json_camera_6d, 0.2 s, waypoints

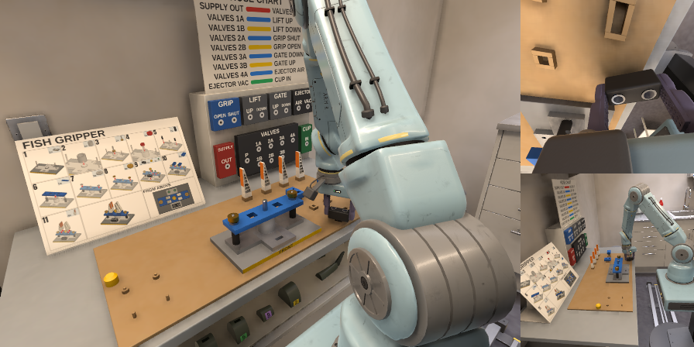R 184 98 725, 6 93 37, 86 14 -50, 53. Base. Camera 410, -6 -93 -37
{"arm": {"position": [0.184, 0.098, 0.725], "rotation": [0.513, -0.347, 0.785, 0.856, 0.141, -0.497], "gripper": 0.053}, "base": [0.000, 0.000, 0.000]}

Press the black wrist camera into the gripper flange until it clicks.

{"arm": {"position": [0.174, 0.080, 0.712], "rotation": [0.451, -0.354, 0.820, 0.890, 0.114, -0.441], "gripper": 0.043}, "base": [0.000, 0.000, 0.000]}
